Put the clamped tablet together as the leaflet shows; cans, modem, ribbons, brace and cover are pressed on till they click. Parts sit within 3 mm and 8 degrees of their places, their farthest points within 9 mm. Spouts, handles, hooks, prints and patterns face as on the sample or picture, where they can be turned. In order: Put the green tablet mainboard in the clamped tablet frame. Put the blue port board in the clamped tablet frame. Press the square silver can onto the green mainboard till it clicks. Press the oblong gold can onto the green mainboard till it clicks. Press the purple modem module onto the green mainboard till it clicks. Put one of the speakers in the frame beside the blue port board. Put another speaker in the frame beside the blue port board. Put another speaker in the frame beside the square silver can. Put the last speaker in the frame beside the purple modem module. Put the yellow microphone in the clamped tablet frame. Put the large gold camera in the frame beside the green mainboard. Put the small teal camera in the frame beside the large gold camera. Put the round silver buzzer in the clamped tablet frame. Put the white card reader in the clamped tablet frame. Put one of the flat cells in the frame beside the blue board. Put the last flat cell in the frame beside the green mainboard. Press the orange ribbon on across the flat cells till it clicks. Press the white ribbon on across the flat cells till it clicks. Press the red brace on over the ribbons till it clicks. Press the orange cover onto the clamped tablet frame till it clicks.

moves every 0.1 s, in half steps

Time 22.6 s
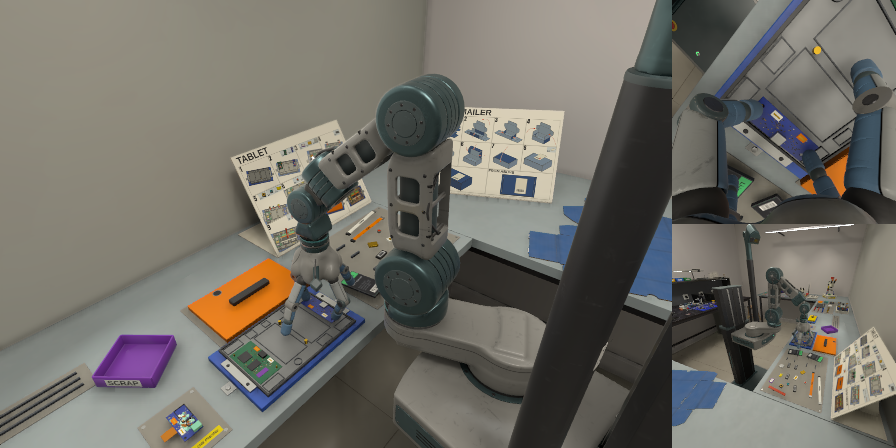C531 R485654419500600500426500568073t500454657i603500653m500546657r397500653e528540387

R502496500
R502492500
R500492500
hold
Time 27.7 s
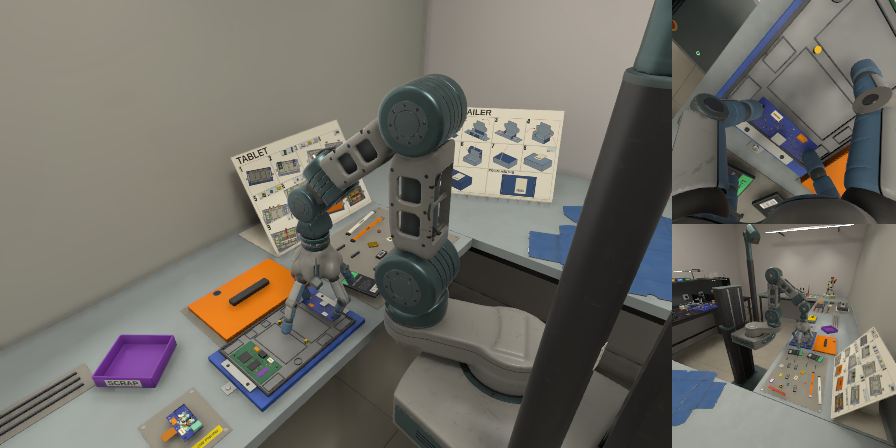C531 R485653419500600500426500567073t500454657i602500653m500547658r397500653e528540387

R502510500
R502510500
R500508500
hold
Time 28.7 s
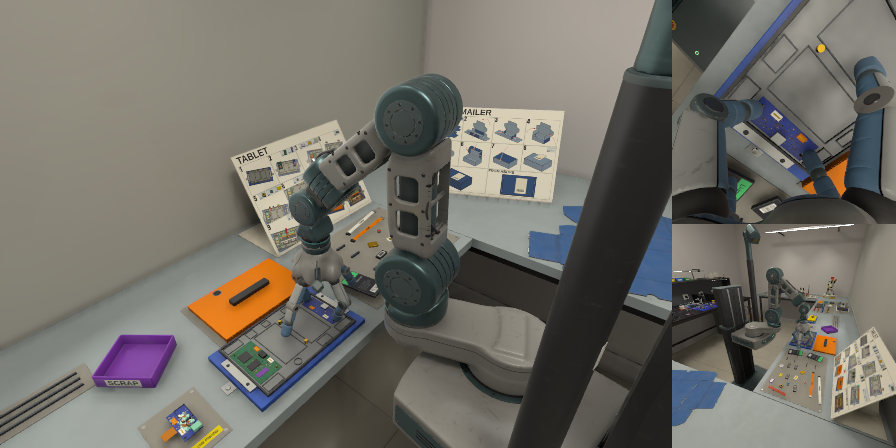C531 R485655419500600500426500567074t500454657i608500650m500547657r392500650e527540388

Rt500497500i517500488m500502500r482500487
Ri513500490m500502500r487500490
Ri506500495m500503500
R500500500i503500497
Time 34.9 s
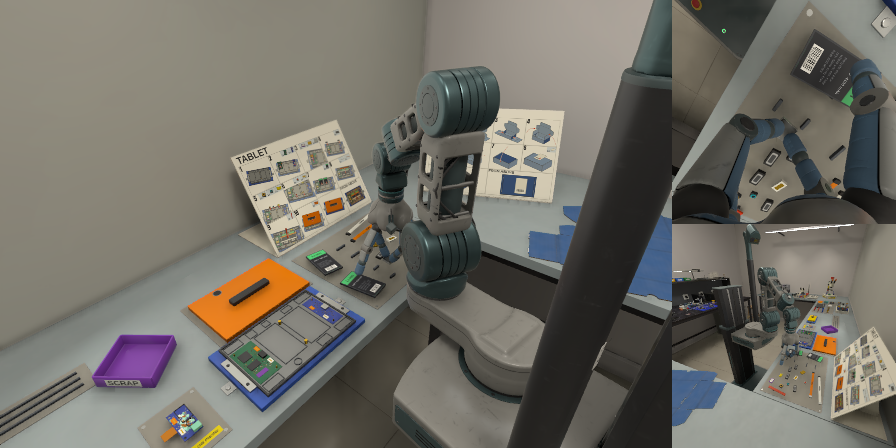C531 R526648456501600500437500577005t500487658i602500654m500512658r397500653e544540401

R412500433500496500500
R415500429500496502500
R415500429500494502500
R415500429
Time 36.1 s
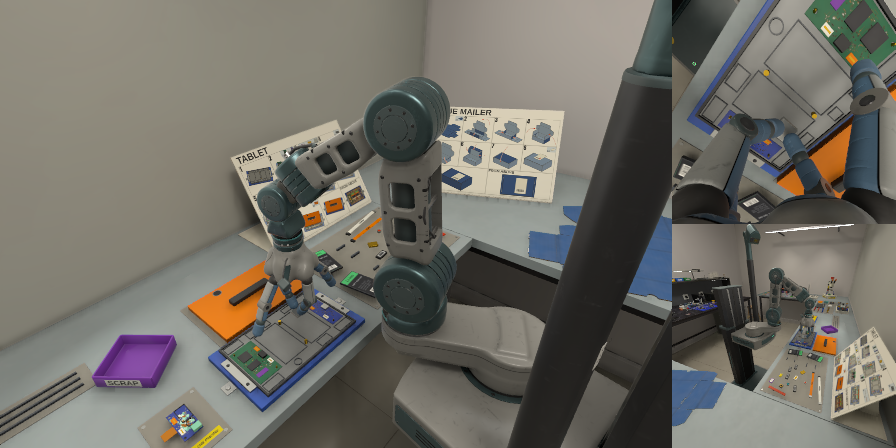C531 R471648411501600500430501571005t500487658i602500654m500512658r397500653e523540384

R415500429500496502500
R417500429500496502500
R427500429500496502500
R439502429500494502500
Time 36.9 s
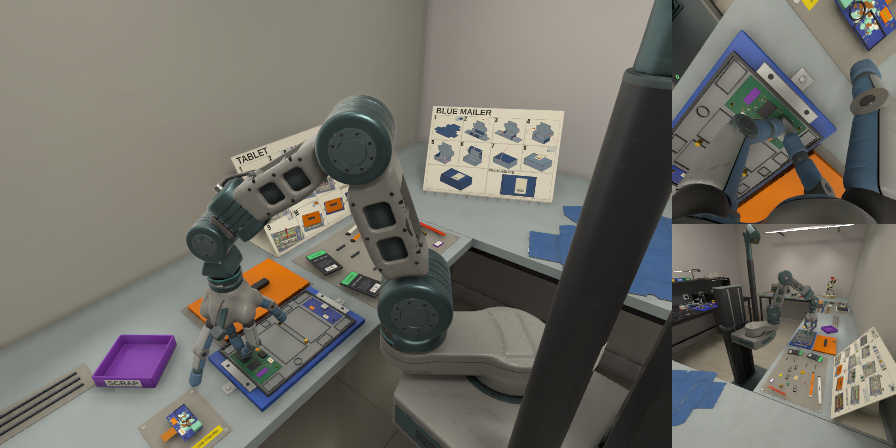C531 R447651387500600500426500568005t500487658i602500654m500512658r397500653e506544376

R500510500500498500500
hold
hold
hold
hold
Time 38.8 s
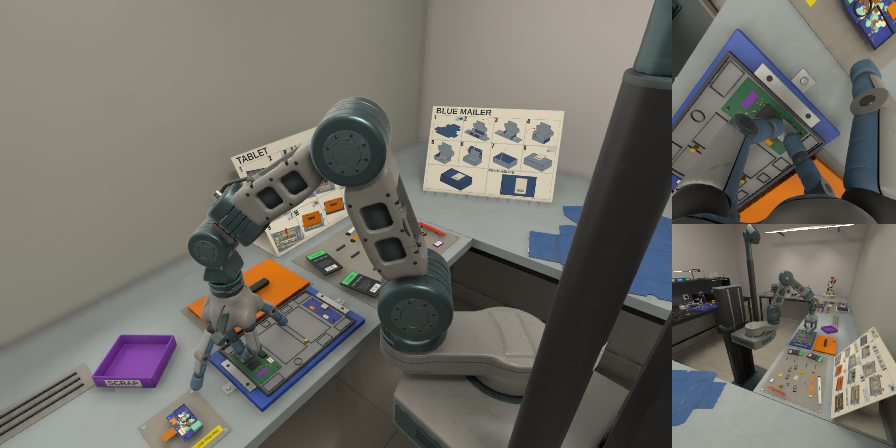C531 R447653387500600500427500568005t500487658i602500654m500512658r397500653e504544376

R500498500
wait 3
Rt500504497i505500497m500494496r495500497
Rt500500498i514500491m500499498r485500491
Rt500497499i518500487m500503499r483500488
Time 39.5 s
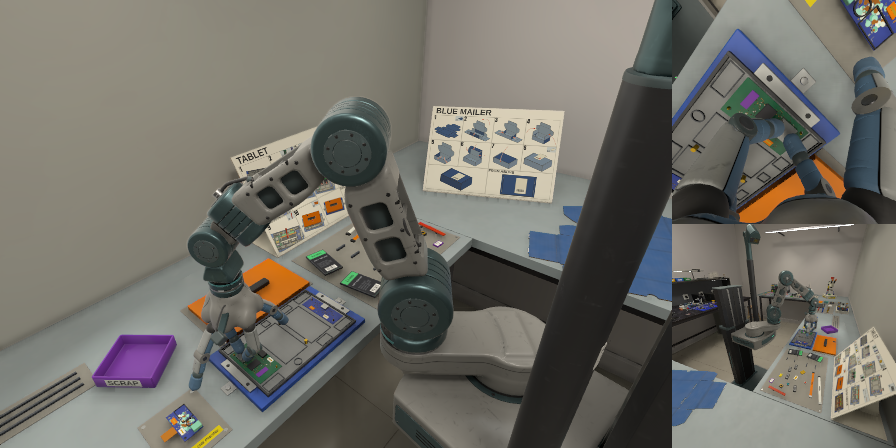C531 R447653387500600500427500568006t500487657i608500651m500512658r392500650e504544376

Rt500497500m500504500r485500489
Ri510500492r491500492
hold
hold
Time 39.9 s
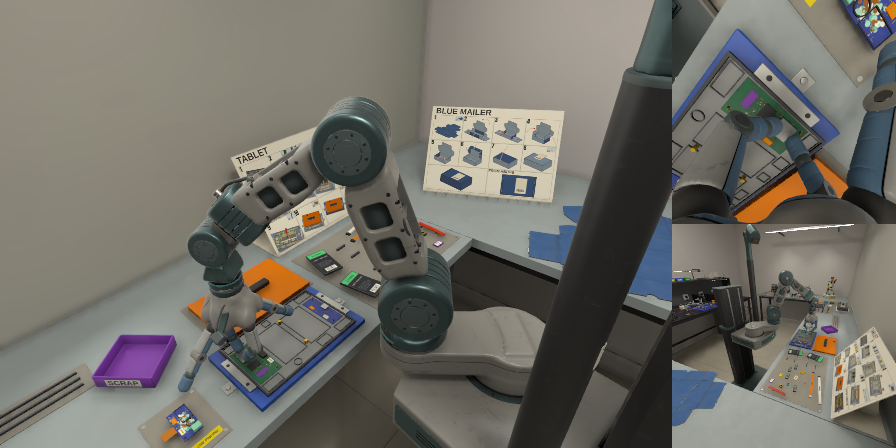C531 R447653387500600500427500568012t500484657i624500639m500516658r377500639e504544376

hold
R502492502
R503482505
R515482521500496500500
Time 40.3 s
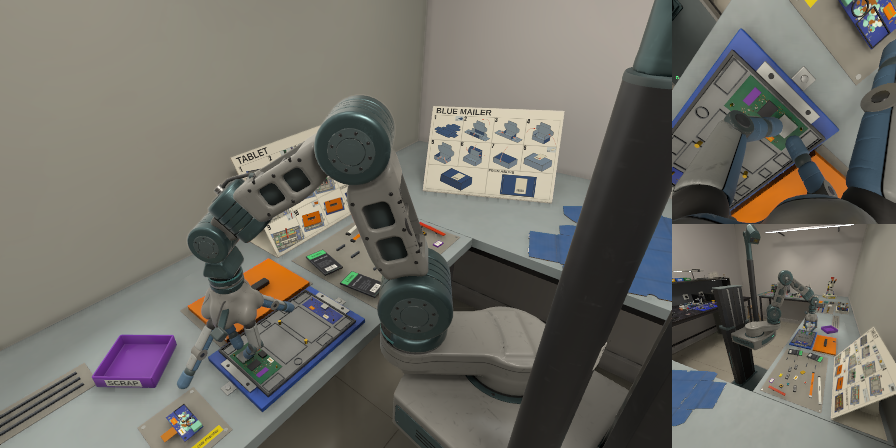C531 R448650388500600500427500568013t500484657i624500638m500516658r376500638e505544376

R530488541500492500500
R544494562500486500500
R552496576500482500500
R559498583500480500500
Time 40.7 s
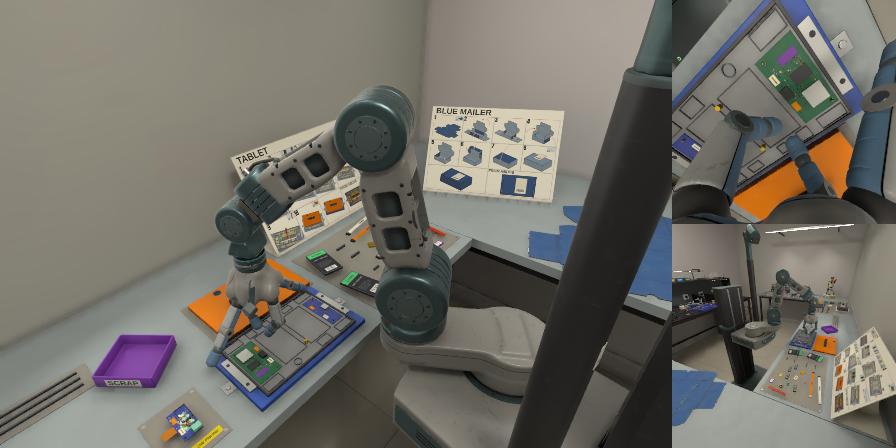C531 R456649399500600500421500561013t500484657i624500638m500516658r376500638e512542381

R562500588500478500500
R562500588500478500500
R562500588500478500500
R562500588500480498500
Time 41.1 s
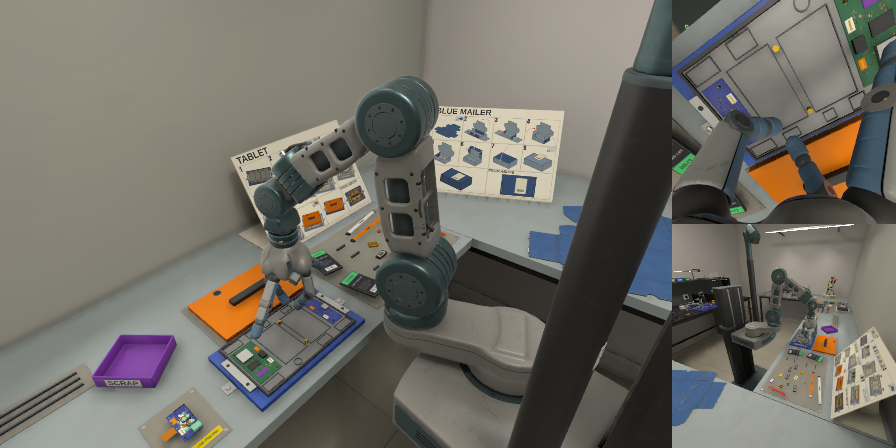C531 R469649417499600500412499547013t500484657i624500638m500516658r376500638e520541390

R562500588500480498500
R562500588500478500500e522498536
R562500588500478500500e522500536
R562500588502478498500
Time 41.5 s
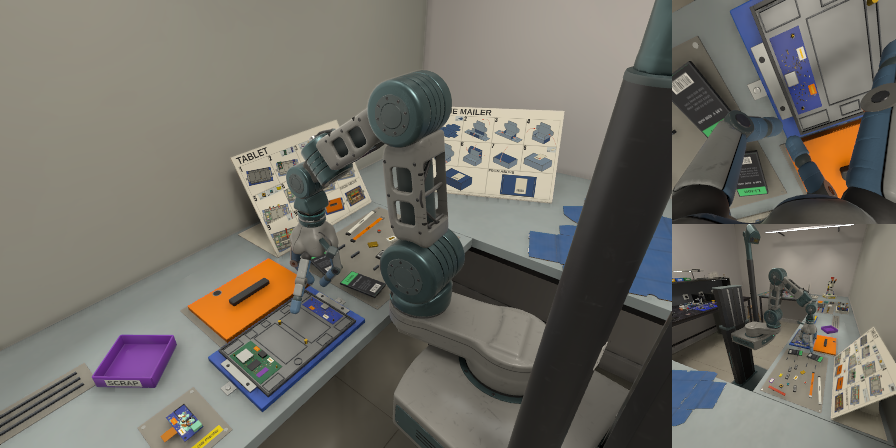C531 R483649436499600499406500533013t500484657i624500638m500516658r376500638e526540398

R562502589502478498500
R562500588500480500500
R562500588500480500500
R562500588502478500500
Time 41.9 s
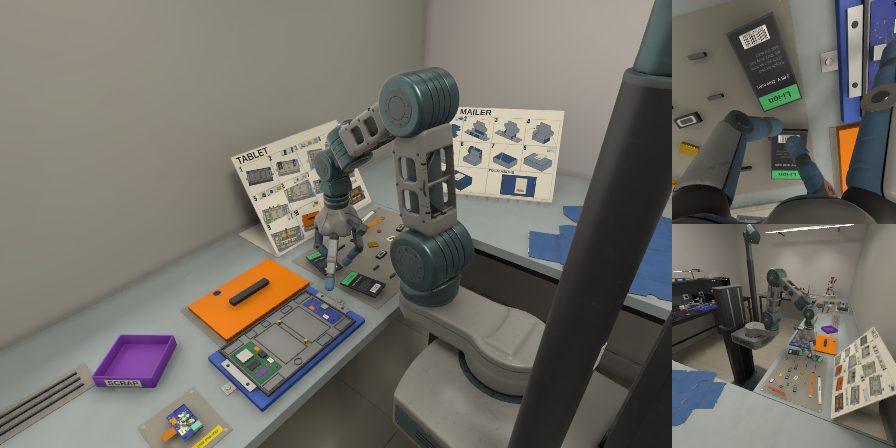C531 R498649457500600499401500516013t500484657i624500638m500516658r376500638e531541409

R562500588502478500500
R562500588500478498500
R560502587500480498500
R557502583502480500500
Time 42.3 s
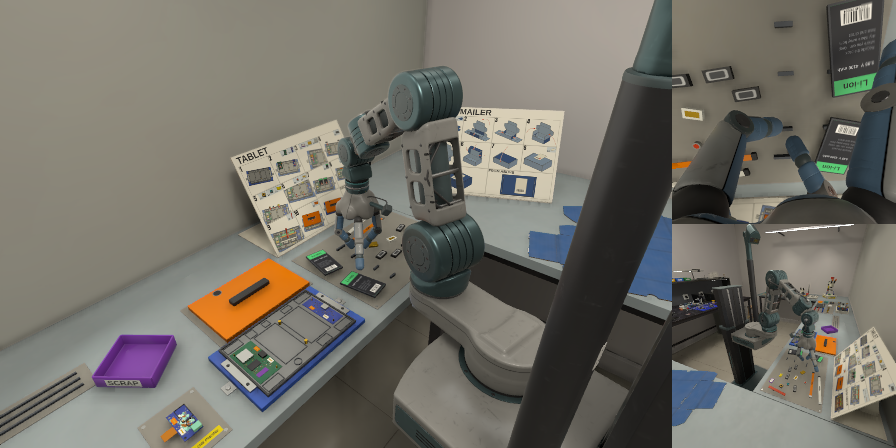C531 R510650475500600499400500500013t500484657i624500638m500516658r376500638e536543421

R555504574502478500500
R545506560502478500500
R533510548502480500500
R519510530502484500500
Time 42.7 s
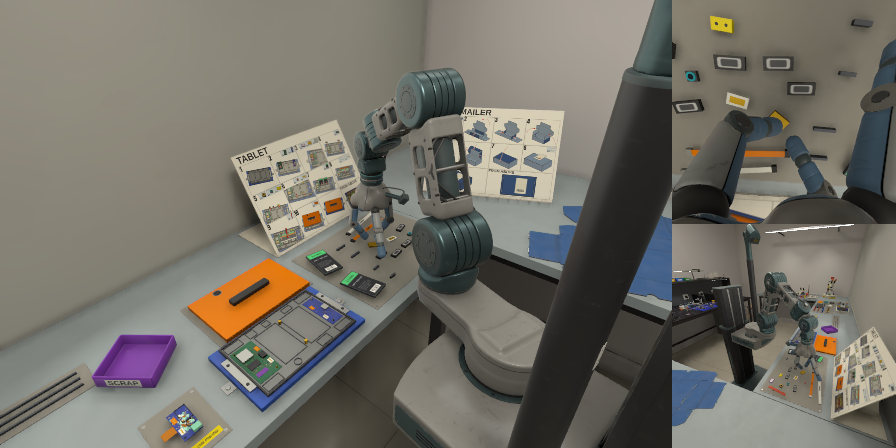C531 R519651487500600500401500484013t500484657i624500638m500516658r376500638e540545431

R510512512500490500500
R502508502
hold
hold
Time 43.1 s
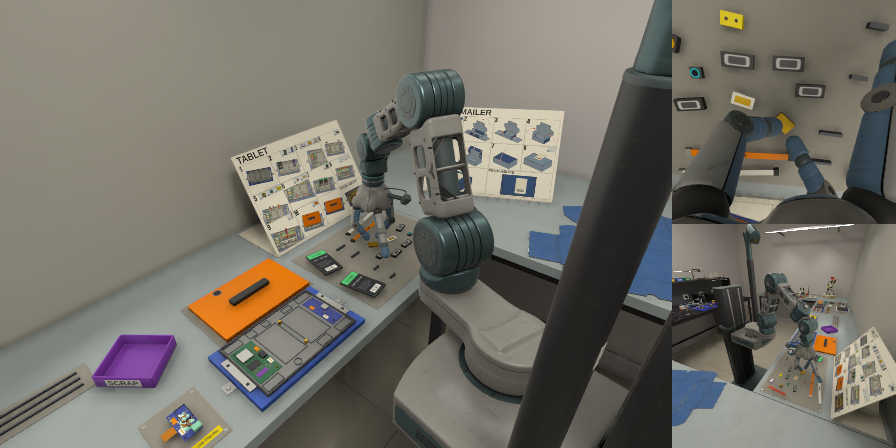C531 R520653488500600500402500481013t500484657i624500638m500516658r376500638e541546433

hold
R500512500
R500524500
R500524500
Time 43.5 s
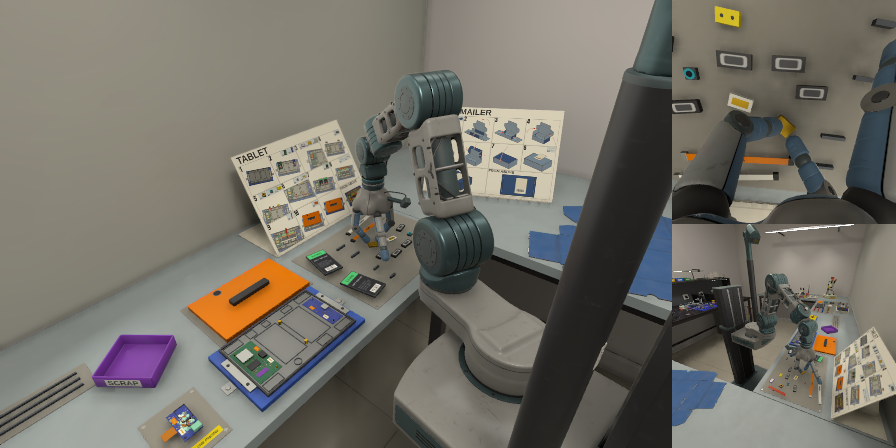C531 R520656488500600500402500481013t500484657i624500638m500516658r376500638e540547434

R500516500
R500508500
hold
hold
Rt500504500m500495500
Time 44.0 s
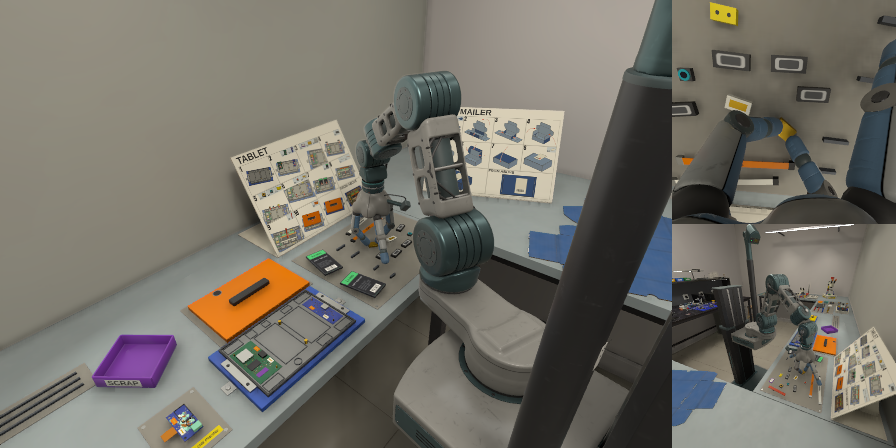C531 R520657488500600500402500481012t500484657i624500638m500516658r376500638e540547435

hold
Rt500505500m500495500
Rt500501499m500498499
Rt500504497i498500501m500493496r501500501
Rt500505497i495500505m500491495r505500504
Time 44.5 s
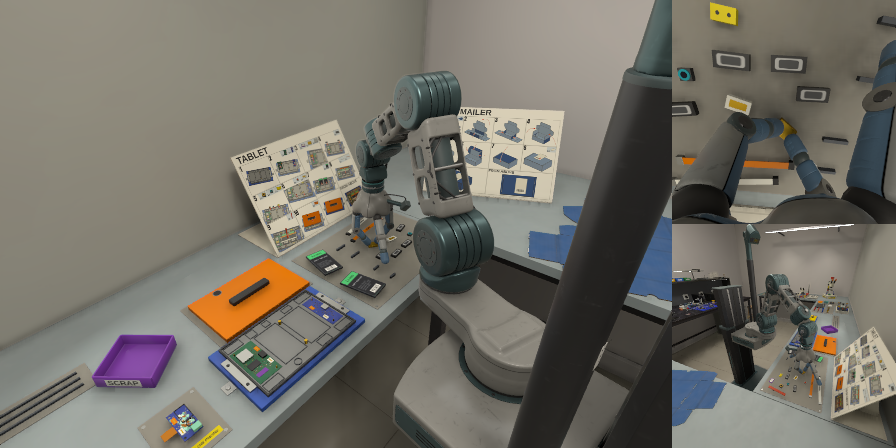C531 R520657488500600500402500481008t500486658i623500639m500513658r377500639e540547435

Ri493500506r507500506
Ri493500505r507500506
Ri493500505r507500505
Ri493500505r507500505
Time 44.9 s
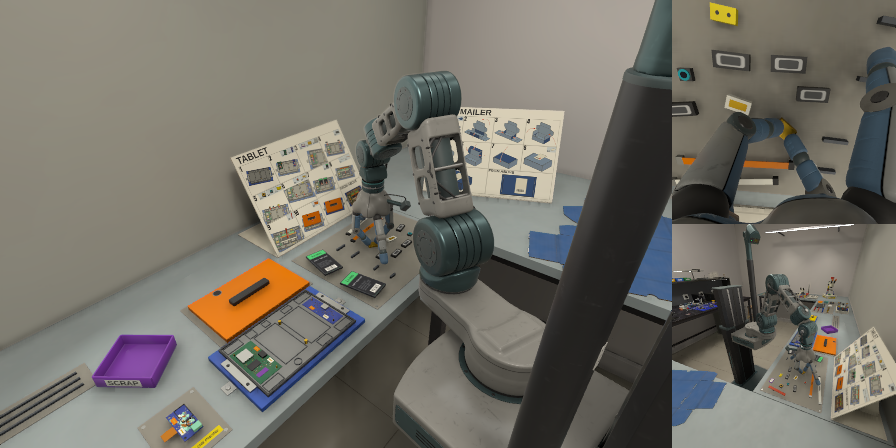C531 R520657488500600500402500481008t500486658i614500646m500513658r386500646e540547435

Ri493500505r506500504
R502500500i493500505r507500505
R500492500i493500504r507500504
R498480498500498500500
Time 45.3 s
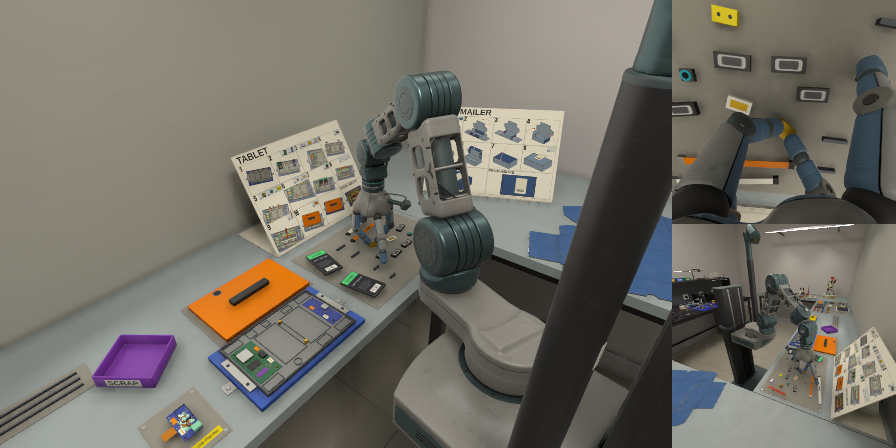C531 R520657488500600500402500481008t500486658i607500651m500513658r393500651e540547435

R492466487i496500502
R483460471500494500500i497500502r503500502
R465466445500490500500
R452478425500486498500
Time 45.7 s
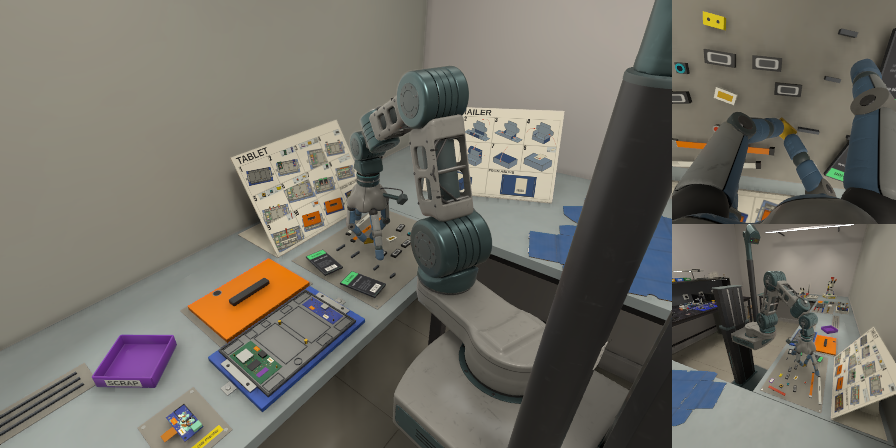C531 R515649480500600500403500476008t500486658i602500654m500513658r397500653e540544427

R444490412500486498500
R443496407500486500500
R441500405498484500500
R441500405498484500500
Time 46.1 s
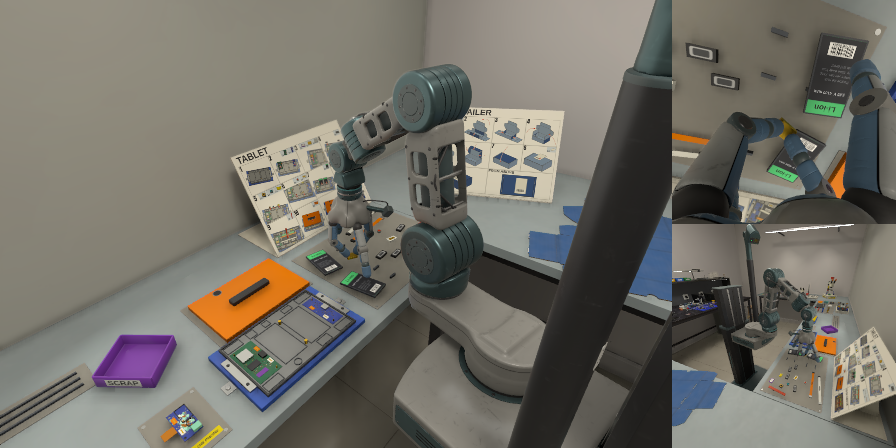C531 R502648460500600500406500465008t500486658i602500654m500513658r398500654e537541414

R439500405498486500500
R441500407500486500500
R441500407500484500500
R441500405498484502500
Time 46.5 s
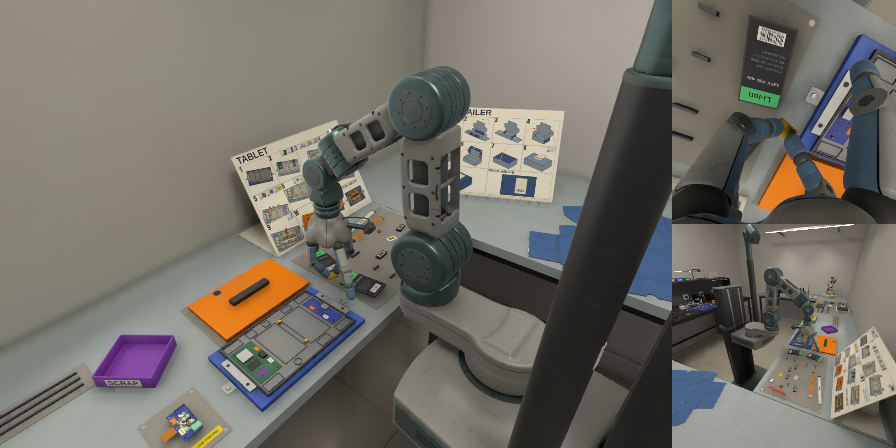C531 R489648440500600501411501455008t500486658i602500654m500513658r398500654e534540403

R441500405498484502500e479498456
R441500405498486500500
R441500405500486500500
R443500407500484500500
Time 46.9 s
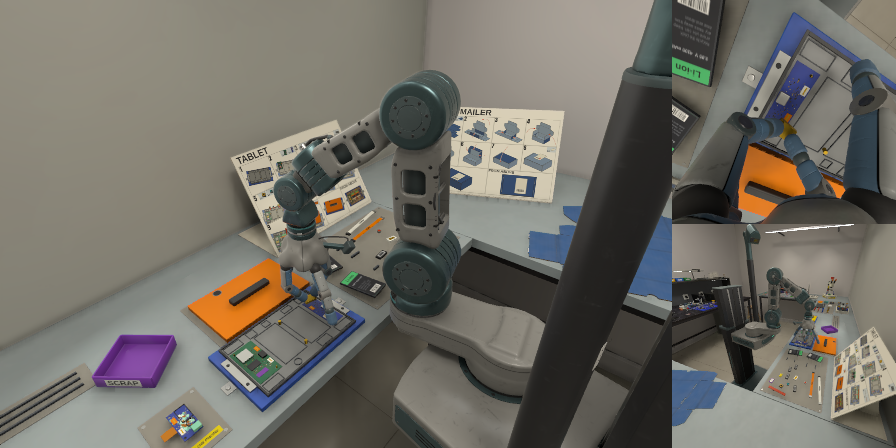C531 R477648420500600501416500446008t500486658i602500654m500513658r398500654e529540394

R443500407498484500500
R439500405498486500500
R439500405500486500500
R443500405500484502500
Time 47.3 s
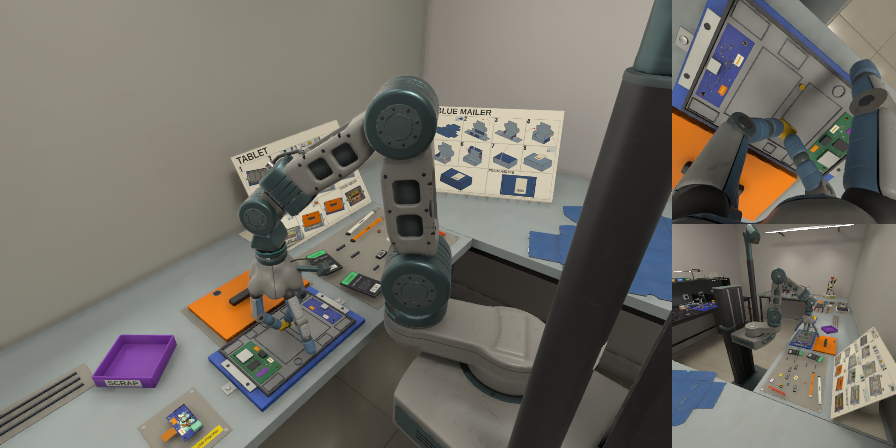C531 R464648400501600501422501437008t500486658i602500654m500513658r398500654e522540387

R446500412498484502500
R448502420498484502500
R456506434500484500500
R468510448500486500500
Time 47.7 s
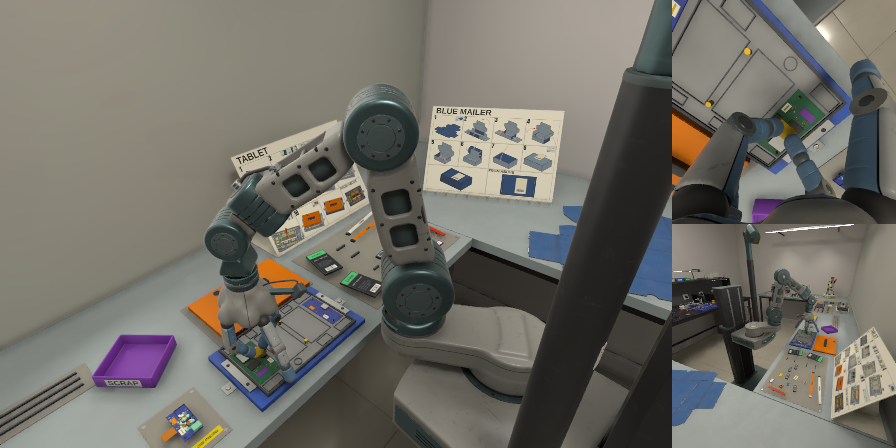C531 R454649384501600500430501428008t500486658i602500654m500513658r398500654e513542381

R483514471500490502500
R493516491500494502500
hold
R502504502500498500500
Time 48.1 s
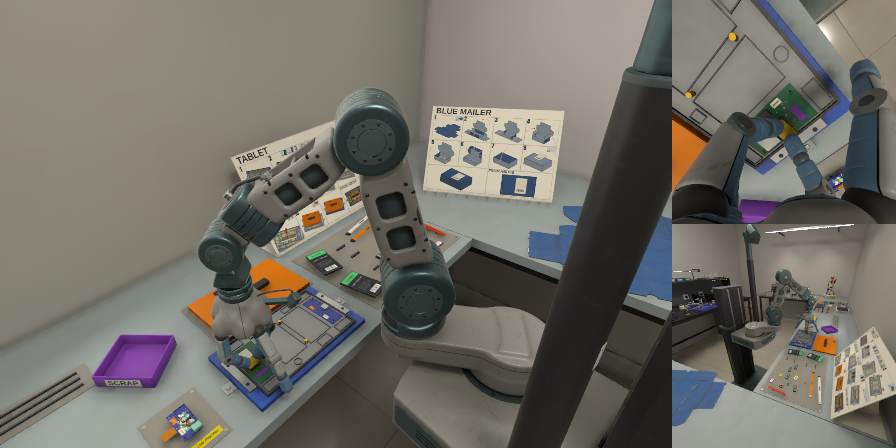C531 R453651382500600500433500426008t500486658i602500654m500513658r398500654e510542380

hold
hold
R500502500500502500500
R502506502
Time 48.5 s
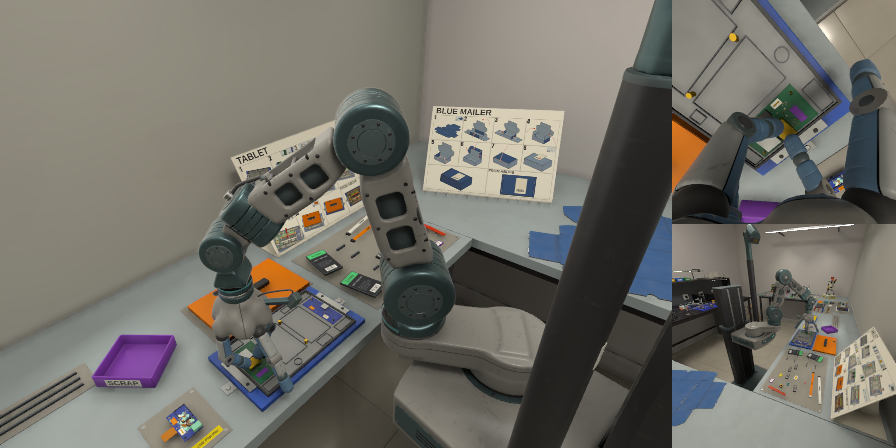C531 R453652382500600500433500426008t500486658i602500654m500513658r398500654e510542380

R502508502500502500500
R502506500
R500506500
R500510500
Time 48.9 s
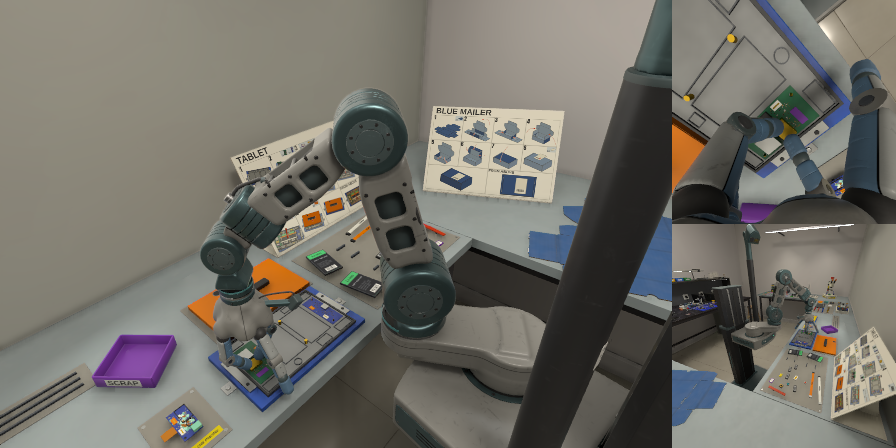C531 R453653382500600500432500426008t500486658i602500654m500513658r398500654e509543380

R500514500
R500518500
hold
hold
R500522500
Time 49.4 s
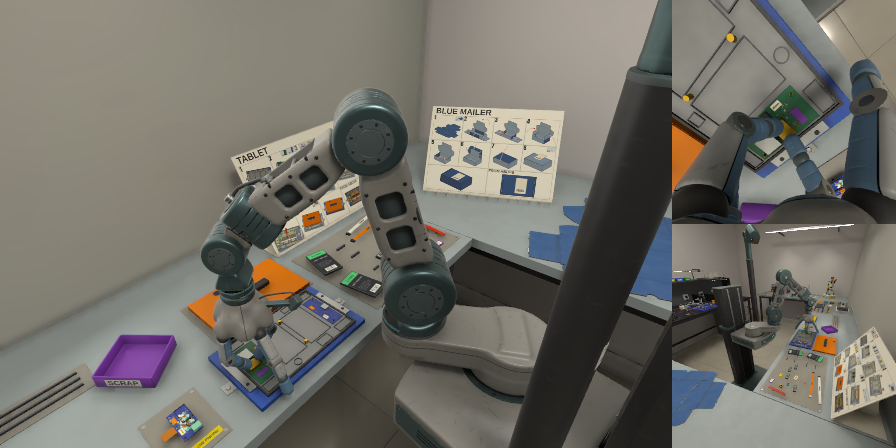C531 R453653382500600501432500426008t500486658i602500654m500513657r398500654e509543380

R500524500
R500524500
hold
hold
R500510500
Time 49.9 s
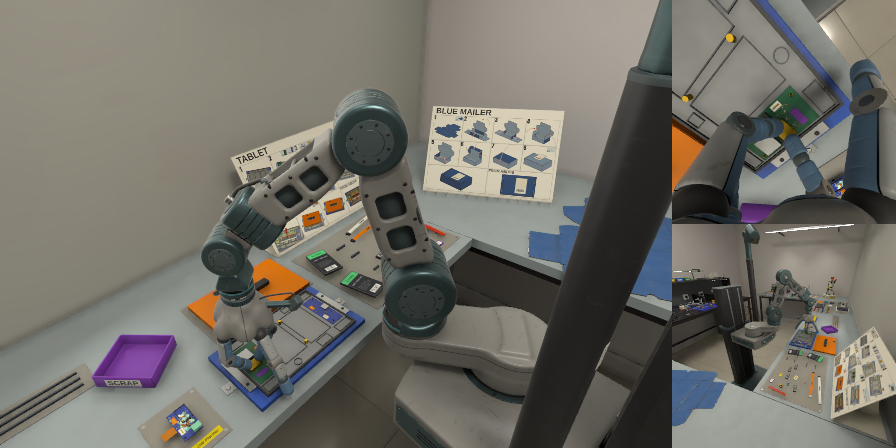C531 R453653382500600501432500426008t500486657i602500654m500513657r398500654e509543380

R500500500
R500498500
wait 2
Ri502500499m500493496r497500498
Rt500502499i511500493m500497498r489500493
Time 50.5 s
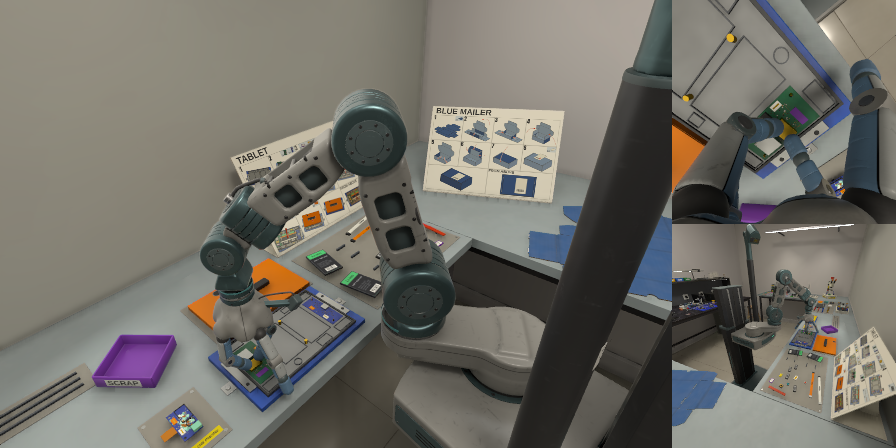C531 R453653382500600500432500426008t500486658i602500654m500513658r397500653e509543380

Rt500498499i514500491m500502499r482500488
Rt500496500i514500490m500504500r483500487
Ri513500490
Ri509500492r494500495
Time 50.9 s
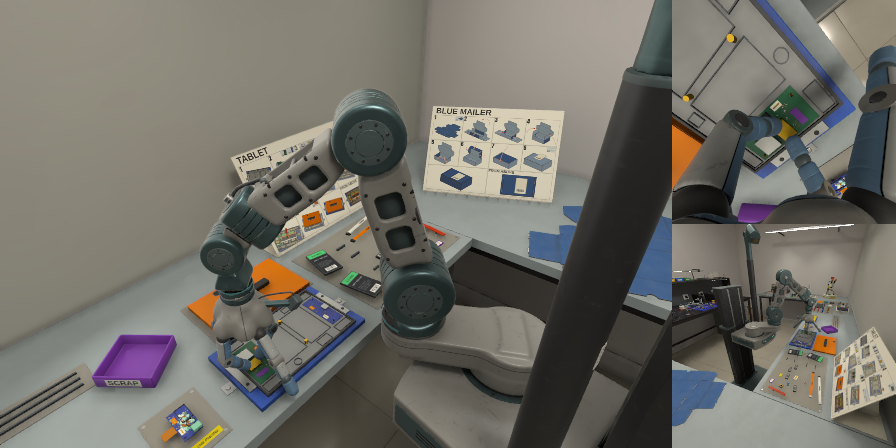C531 R453653382500600500432500426013t500484657i617500644m500516657r380500642e509543380

hold
hold
R502496502
R502486502
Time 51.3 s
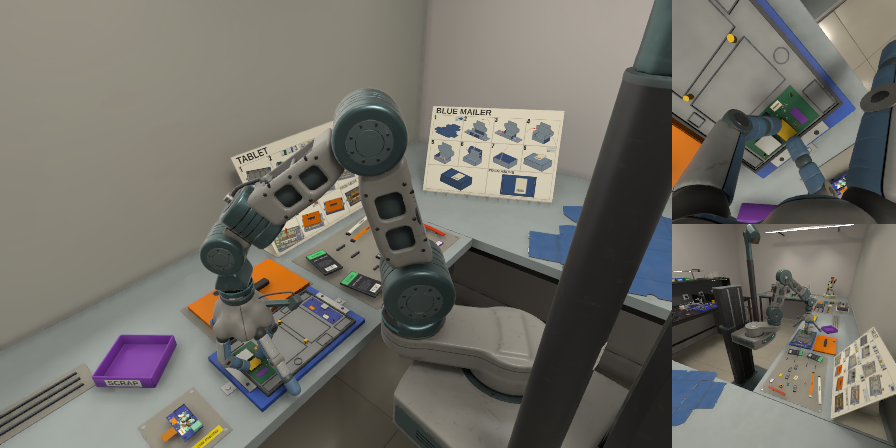C531 R453653382500600500432500426016t500482658i624500639m500517657r376500639e510542380

R512482510
R530484527
R549490547500502500500
R565496560
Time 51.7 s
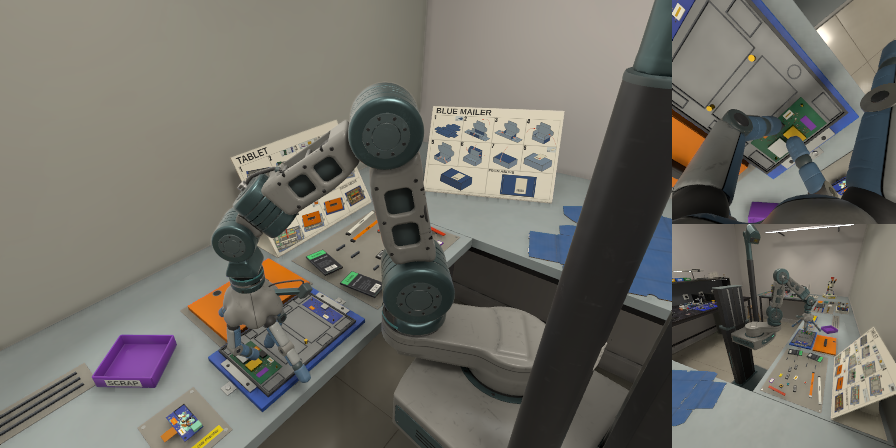C531 R459649387500600500432500427016t500482658i624500638m500517657r376500638e517541382

R576498569500502500500
R581500574
R582500577500502498500e562498518
R582500577e560500514
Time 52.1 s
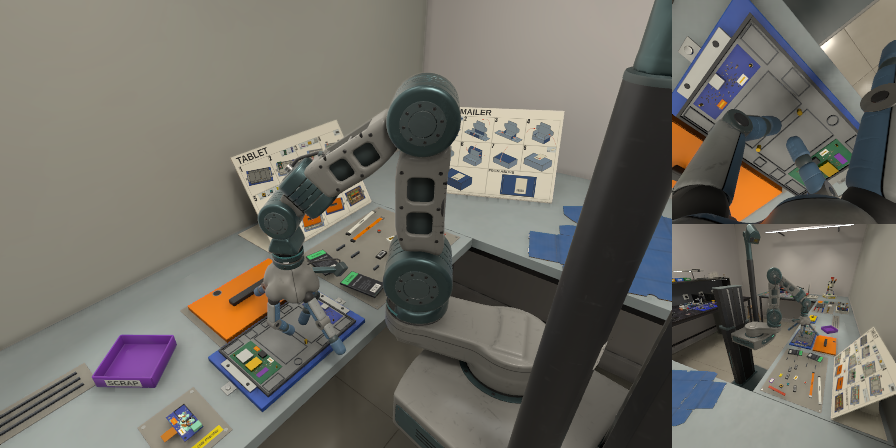C531 R475649403499600500431500427016t500482658i624500638m500517657r376500638e531540387

R577500572500502498500e560500528
R566500564e562500555
R559500557500502500500e560500567
R563500557e563500561
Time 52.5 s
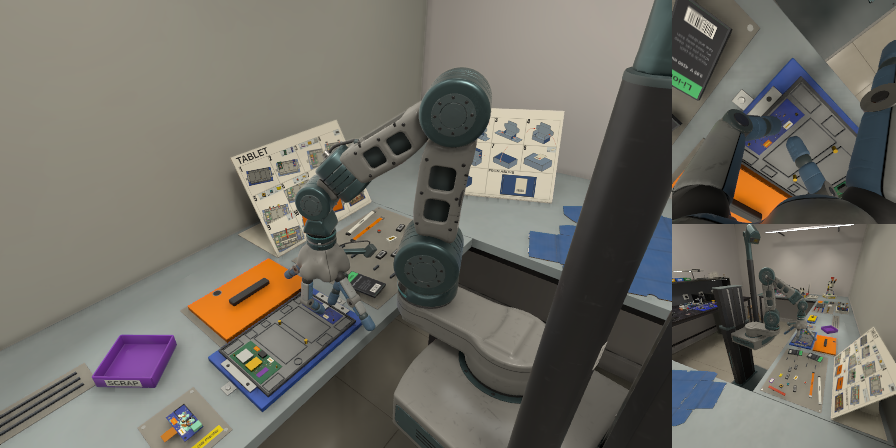C531 R490649416500600500430500428016t500482658i624500638m500517657r376500638e544540397

R574500567500504500500e564500551
R581500574e564500543
R584500577e562500539
R582500577500502498500e559500534
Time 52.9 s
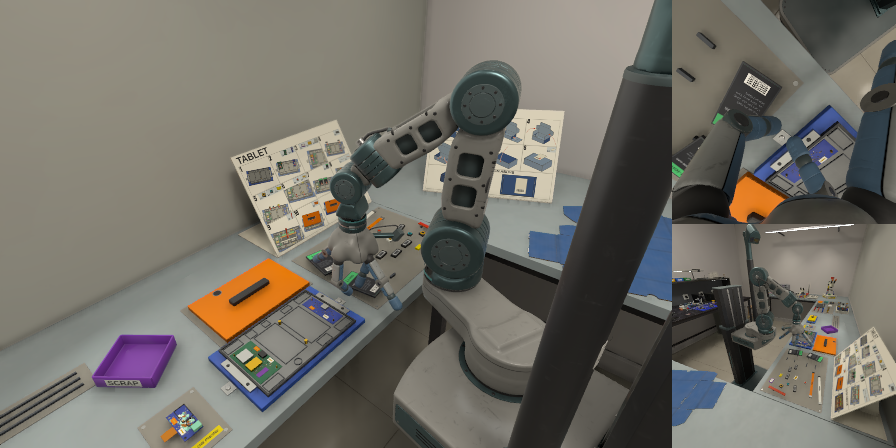C531 R506649431500600500429500429016t500482658i624500638m500517657r376500638e558540406

R582500577e556500532
R582500577500504500500e552500529
R584500577e547502524
R584502577e539502521
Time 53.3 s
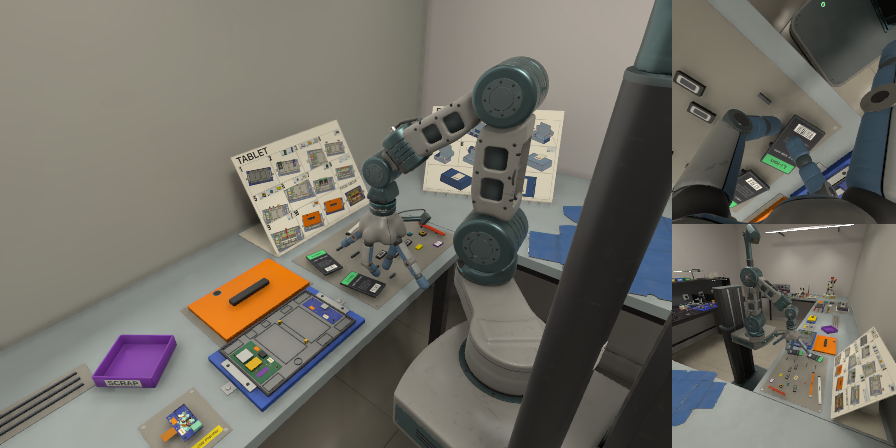C531 R524649447500600500428500430016t500482658i624500638m500517657r376500638e569540412

R582502577500502500500
R582500577500504500500
R582500577
R582500577502502498500
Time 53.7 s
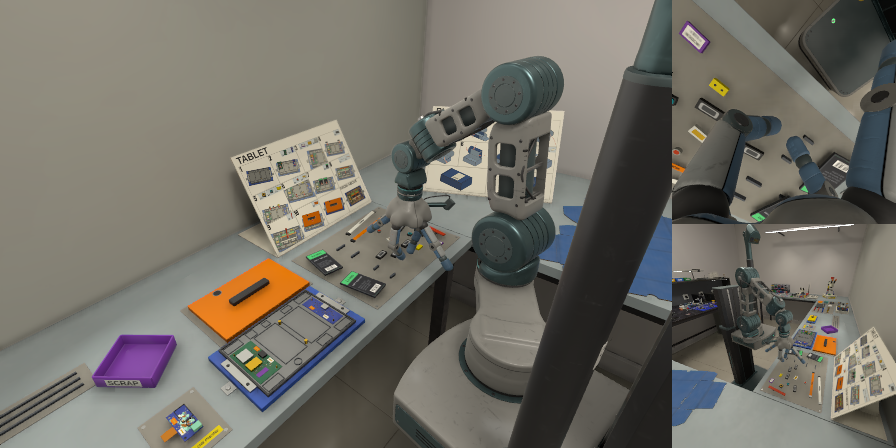C531 R542650463499600499427499432016t500482658i624500638m500517657r376500638e575540417

R582500577502502498500
R579500574502504498500
R576502569
R565506560
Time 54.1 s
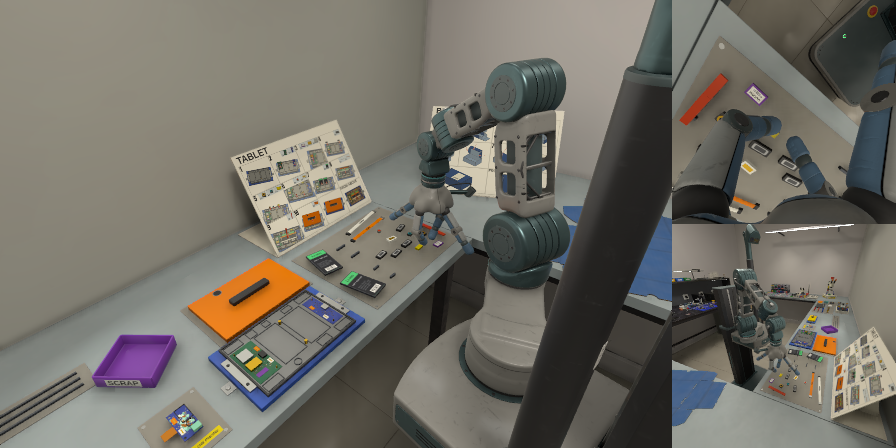C531 R558650479500600500426500433016t500482658i624500638m500517657r376500638e579542424

R551510547500502500500
R533512532
R515514517502502500500
R505510505
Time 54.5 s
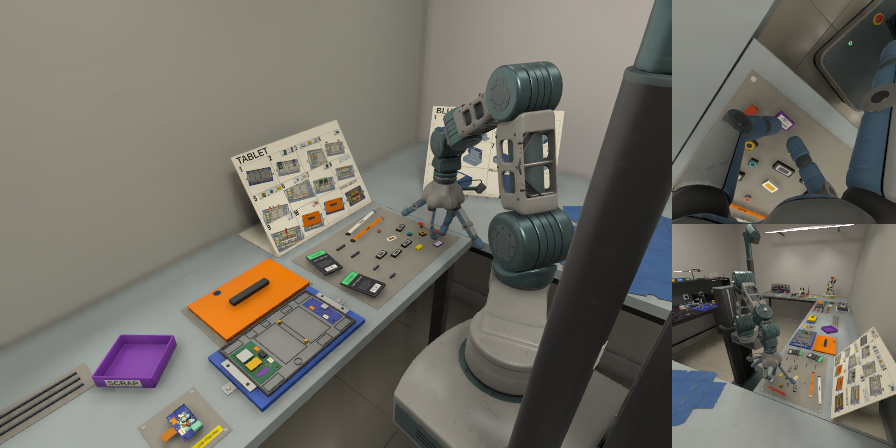C531 R566652486500600499425499433016t500482658i624500638m500517657r376500638e581544430

hold
hold
R498502500
R498514500
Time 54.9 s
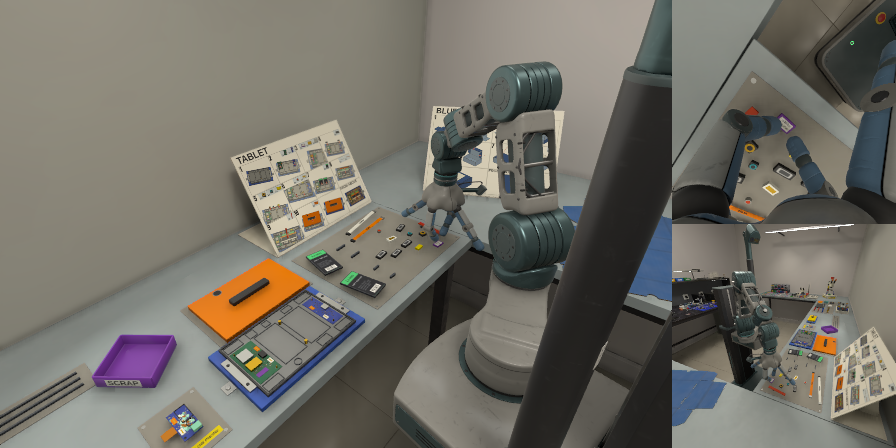C531 R566653486500600500425500434016t500482658i624500638m500517657r376500638e581544430

R498524500
R500524498
R500516498
R500508498
